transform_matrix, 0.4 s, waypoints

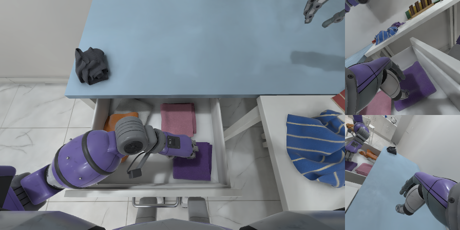R 523 -384 987, 2 6 -100, 34 94 7, 30, tips 15 24 124, 21 70 126, 4 69 125, -13 70 122. L 205 -31 738, -9 -12 -99, -5 99 -12, 31, tips 15 -24 124, 21 -70 125, 4 -70 125, -12 -70 122. Base. Head 0 69. Camera 153 0 1251, 36 0 -93, 0 -100 0
right matrix: -0.941 0.338 0.025 0.523 0.339 0.939 0.063 -0.384 -0.002 0.067 -0.998 0.987; gripper: 0.030; thumb: 0.015 0.024 0.124; index: 0.021 0.070 0.126; middle: 0.004 0.069 0.125; ring: -0.013 0.070 0.122
left matrix: -0.995 -0.049 -0.089 0.205 -0.038 0.992 -0.120 -0.031 0.094 -0.116 -0.989 0.738; gripper: 0.031; thumb: 0.015 -0.024 0.124; index: 0.021 -0.070 0.125; middle: 0.004 -0.070 0.125; ring: -0.012 -0.070 0.122
base: 0.000 0.000 0.000
head: -0.001 1.200

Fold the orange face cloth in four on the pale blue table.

right thumb: 0.014 0.024 0.124
left matrix: -0.997 -0.060 -0.053 0.255 -0.050 0.985 -0.168 -0.031 0.063 -0.164 -0.984 0.768; ring: -0.012 -0.069 0.122
head: -0.001 1.196
